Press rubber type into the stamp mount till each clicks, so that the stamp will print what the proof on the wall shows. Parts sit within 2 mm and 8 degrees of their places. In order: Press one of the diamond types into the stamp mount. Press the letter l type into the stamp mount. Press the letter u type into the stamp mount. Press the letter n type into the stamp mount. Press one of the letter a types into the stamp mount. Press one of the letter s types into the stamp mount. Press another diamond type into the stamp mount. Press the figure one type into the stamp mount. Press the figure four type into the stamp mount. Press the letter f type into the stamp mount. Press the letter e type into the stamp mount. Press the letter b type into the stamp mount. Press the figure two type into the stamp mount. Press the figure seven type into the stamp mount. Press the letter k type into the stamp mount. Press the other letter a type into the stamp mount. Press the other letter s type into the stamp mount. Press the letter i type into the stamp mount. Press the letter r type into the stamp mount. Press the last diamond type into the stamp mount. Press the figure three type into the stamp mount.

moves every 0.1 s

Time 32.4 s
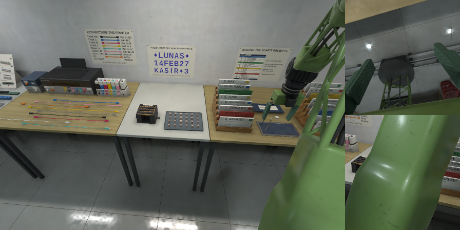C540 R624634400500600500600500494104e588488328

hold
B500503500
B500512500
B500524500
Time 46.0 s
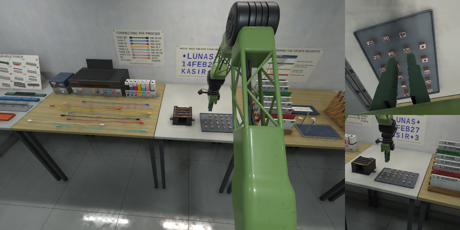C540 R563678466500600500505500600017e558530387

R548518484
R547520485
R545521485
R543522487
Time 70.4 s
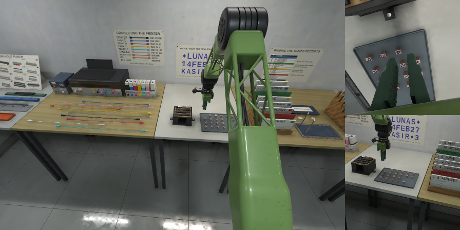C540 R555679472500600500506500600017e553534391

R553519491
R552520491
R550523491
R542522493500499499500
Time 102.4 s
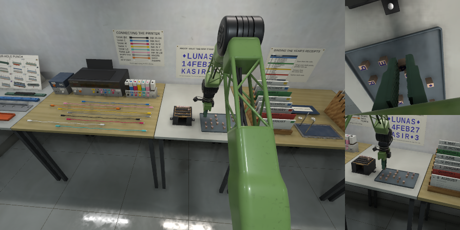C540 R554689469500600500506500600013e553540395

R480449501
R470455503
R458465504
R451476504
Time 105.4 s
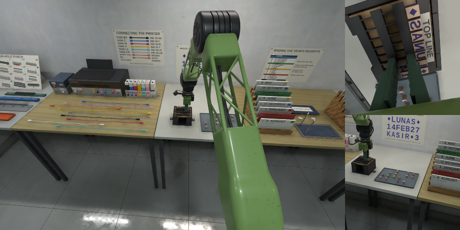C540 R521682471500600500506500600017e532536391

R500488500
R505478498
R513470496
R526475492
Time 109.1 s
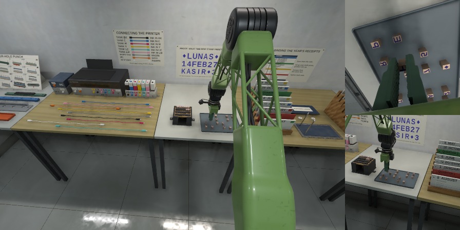C540 R561688459500600500505500600013e557532389

R463463511
R456472513499501500500
R452477514
R450484515
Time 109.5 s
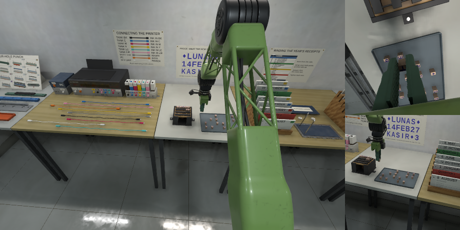C540 R546675463500600500506500600013e546527385

R448490515
R449497514
R453504514500501500500
R467510510
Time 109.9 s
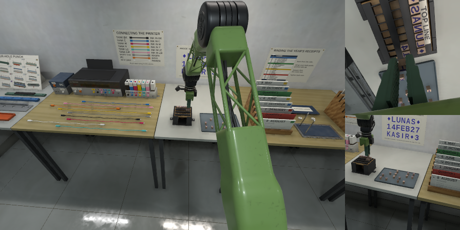C540 R525672469501600499506501600013e533530387

R482512505
R494508502501500501500
hold
hold
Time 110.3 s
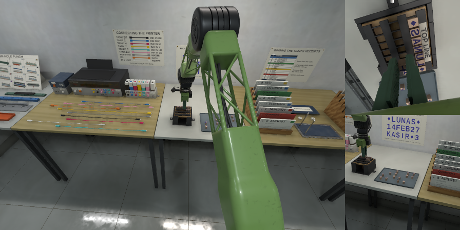C540 R517676471500600500506500600013e530533388

hold
R500506500
R500510500
R500513501
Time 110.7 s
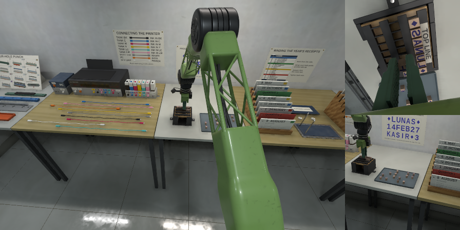C540 R517678471500600500506500600013e530534389

R500511500
R500510500
R500510500
hold
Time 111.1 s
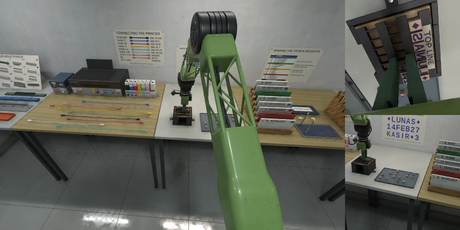C540 R518682471500600500506500600013e530536391

R500504500
R500502500
R500500500
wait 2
R500500500500500500510
R500500500500500500504
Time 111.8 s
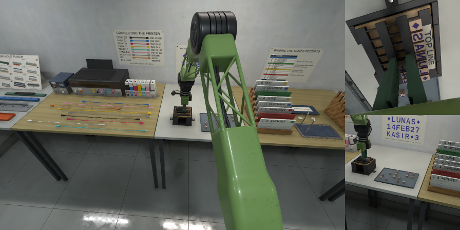C540 R518682471500600500506500600015e530536391

hold
hold
R500494500
R500485500
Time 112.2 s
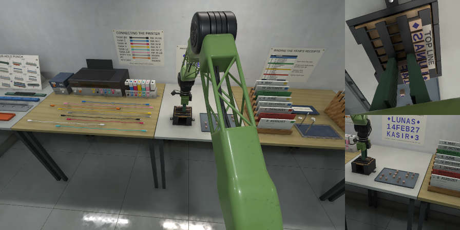C540 R518681471500600500506500600017e530536391

R508477497
R523474492
R538481487
R547498483
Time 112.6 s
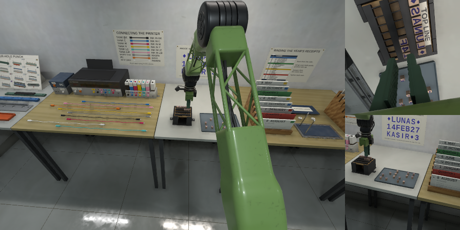C540 R524672469500600500506500600017e536528386

R549514483500499500500
R549524483
R544530485
R538537487
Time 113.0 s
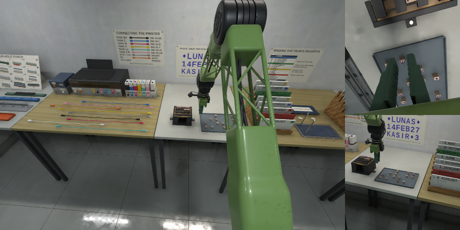C540 R547681462500600500506500600017e548529387

R527535490
R515527494
R506517498
R502508499
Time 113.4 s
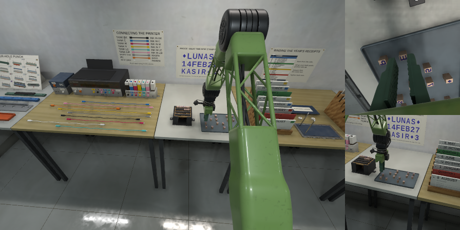C540 R554692459500600500505500600017e553535392

hold
hold
hold
R500508500500499500508
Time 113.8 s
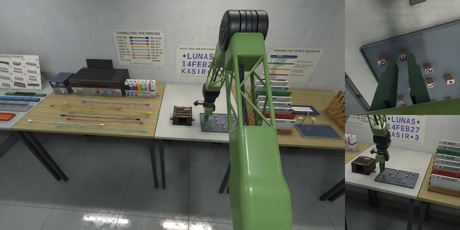C540 R554693459500600500506500600017e553535392

R499517500
R499520500
R500514500
R500507500
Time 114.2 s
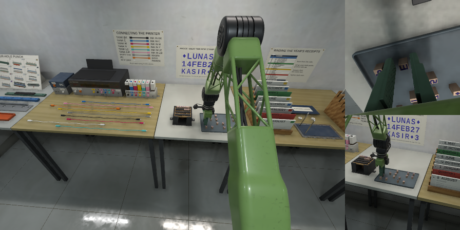C540 R554700459500600500505500600025e553540395

hold
hold
hold
R500500500500500500475
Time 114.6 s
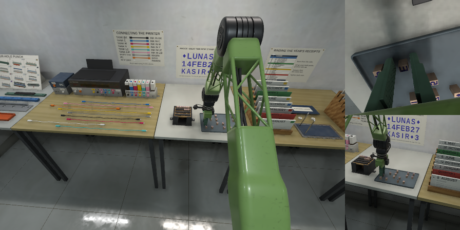C540 R554701459500600500505500600025e553540395

hold
hold
hold
hold
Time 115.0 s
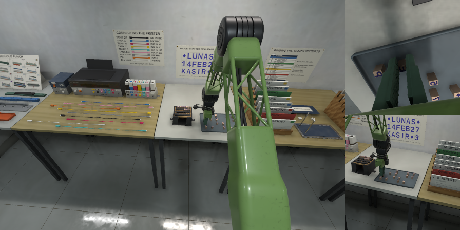C540 R554701459500600500505500600013e553540395

hold
R501499500
R501492500
R500482500
R497467501
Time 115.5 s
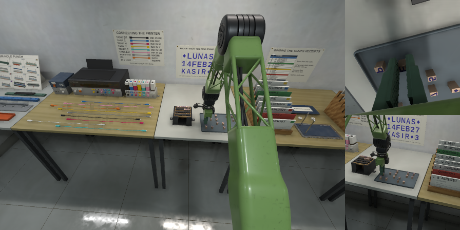C540 R554698458500600500505500600013e553538394

R494456502
R486452505
R476457508
R464467512499501500500
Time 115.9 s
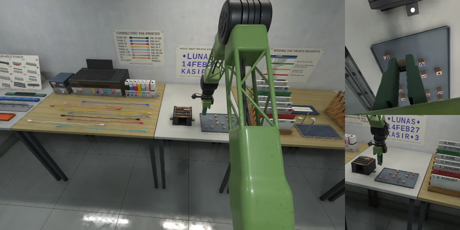C540 R548678461500600500505500600013e549527385

R457476514
R452486516
R451494516
R451503516
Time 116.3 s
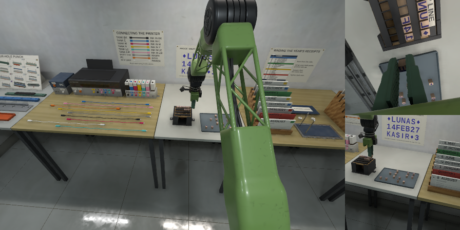C540 R529671467500600500506500600013e537527385

R456509515
R468511511501501500500
R482510506
R492507503
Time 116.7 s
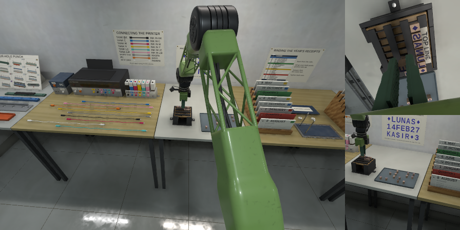C540 R515675471501600500507500600013e528533388

hold
hold
hold
R500505500
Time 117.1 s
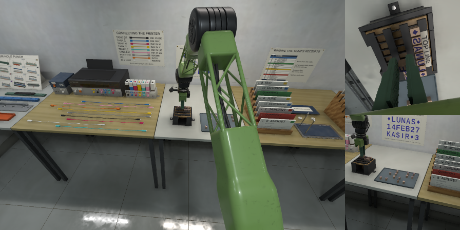C540 R514676472500600500507500600013e528533388

R500509500
R500512500
R500511500
R500511500
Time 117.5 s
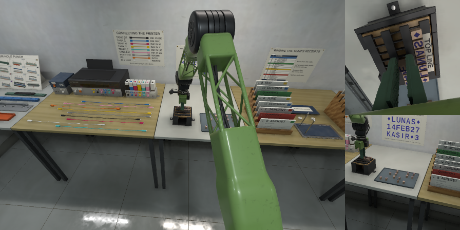C540 R514680472500600500506500600013e528536390

R500510500
R500506500
hold
R501501500
R501499500
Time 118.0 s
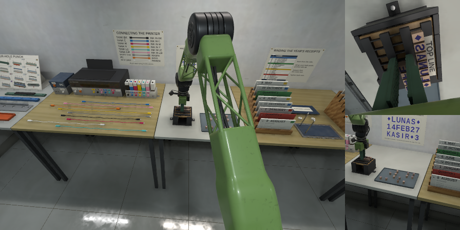C540 R514682471500600500506500600013e527537391

hold
hold
hold
R501498500500500500510
R501498500500500500504
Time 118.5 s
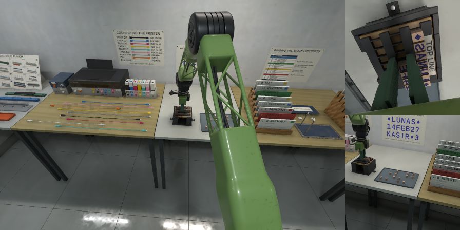C540 R514682471500600500507500600020e528537391

R500499500
hold
hold
hold
R500495500
